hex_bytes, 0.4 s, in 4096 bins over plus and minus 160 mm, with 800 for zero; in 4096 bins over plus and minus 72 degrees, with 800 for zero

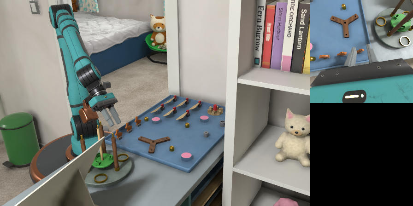R -199 631 1204, 46 73 -50, -56 -19 -80, 31. Camera 1494, -2 42 91, 100 6 0

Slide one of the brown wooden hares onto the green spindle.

7F7802813800800800B89
